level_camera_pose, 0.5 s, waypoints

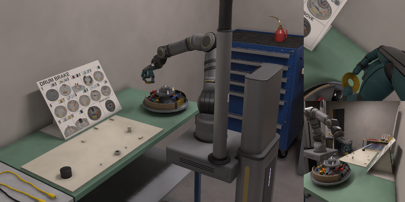R -46 675 1883, -8 100 -4, -68 -2 73, 16, tips 14 17 91, 14 54 92, 5 37 55. Base. Camera 1689, -1 38 92, 100 3 0
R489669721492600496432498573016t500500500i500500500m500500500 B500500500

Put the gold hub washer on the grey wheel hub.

R511669724491599495432498574002t499502499i502494497
